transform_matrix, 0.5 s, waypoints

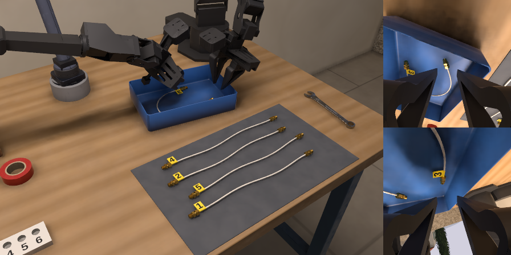R 208 205 868, -14 74 -66, -97 4 25, 28. L 303 264 864, -14 -29 -95, 99 -5 -13, 28. Camera 831 -321 1363, -56 52 -64, 67 74 1
right matrix: -0.212 -0.967 -0.139 0.208 -0.676 0.043 0.736 0.205 -0.706 0.250 -0.663 0.868; gripper: 0.028
left matrix: 0.008 0.991 -0.136 0.303 0.956 -0.047 -0.288 0.264 -0.292 -0.128 -0.948 0.864; gripper: 0.028

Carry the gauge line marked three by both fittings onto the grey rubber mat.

right matrix: -0.188 -0.977 -0.104 0.209 -0.683 0.054 0.728 0.223 -0.706 0.208 -0.677 0.849
left matrix: -0.040 0.992 -0.122 0.305 0.931 -0.007 -0.366 0.247 -0.364 -0.128 -0.923 0.850; gripper: 0.031
